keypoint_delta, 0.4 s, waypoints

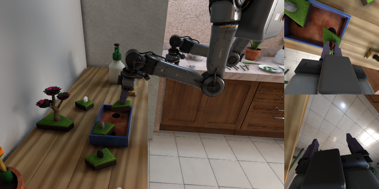R 221 431 1121, 0 100 0, 74 0 67, 94. L -67 435 733, -21 98 -2, -10 0 100, 16. Base. Camera 1397, 3 48 88, 100 -6 0

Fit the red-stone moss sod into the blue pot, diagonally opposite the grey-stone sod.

R500500500 L500509500499500498499501507 B500500500
